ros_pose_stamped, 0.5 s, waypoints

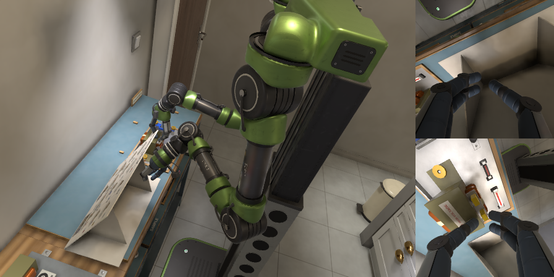R 423 -180 137, -10 21 -97, -92 34 17, 16, tips 0 -19 147, 12 14 147, -12 14 147. L 360 101 182, 34 0 -94, 45 88 16, 13, tips 0 16 145, 12 -14 147, -12 -14 146. Base. Camera 133 834 1021, 6 -78 -62, -95 -24 21
right_pose: {position: {x: 0.4234, y: -0.1804, z: 0.1366}, orientation: {x: -0.563, y: 0.818, z: 0.117, w: 0.016}}
right_gripper: {position: 0.0156}
right_thumb: {thumb_x: 0.0000, thumb_y: -0.0185, thumb_z: 0.1466}
right_index: {index_x: 0.0115, index_y: 0.0145, index_z: 0.1470}
right_middle: {middle_x: -0.0115, middle_y: 0.0139, middle_z: 0.1467}
left_pose: {position: {x: 0.3598, y: 0.1011, z: 0.1824}, orientation: {x: 0.241, y: 0.955, z: 0.041, w: 0.170}}
left_gripper: {position: 0.0126}
left_thumb: {thumb_x: 0.0000, thumb_y: 0.0155, thumb_z: 0.1452}
left_index: {index_x: 0.0115, index_y: -0.0142, index_z: 0.1466}
left_middle: {middle_x: -0.0115, middle_y: -0.0142, middle_z: 0.1465}
base: {forward: 0.0000, left: 0.0000, turn_left: 0.000}

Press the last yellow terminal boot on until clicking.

right_pose: {position: {x: 0.4060, y: -0.1757, z: 0.1400}, orientation: {x: -0.479, y: 0.878, z: 0.006, w: 0.000}}
right_gripper: {position: 0.0129}
right_thumb: {thumb_x: 0.0000, thumb_y: -0.0160, thumb_z: 0.1461}
right_index: {index_x: 0.0115, index_y: 0.0148, index_z: 0.1468}
right_middle: {middle_x: -0.0115, middle_y: 0.0137, middle_z: 0.1462}
left_pose: {position: {x: 0.3596, y: 0.1012, z: 0.1825}, orientation: {x: 0.241, y: 0.955, z: 0.041, w: 0.170}}
left_thumb: {thumb_x: 0.0000, thumb_y: 0.0149, thumb_z: 0.1451}
left_index: {index_x: 0.0115, index_y: -0.0141, index_z: 0.1466}
left_middle: {middle_x: -0.0115, middle_y: -0.0138, middle_z: 0.1466}
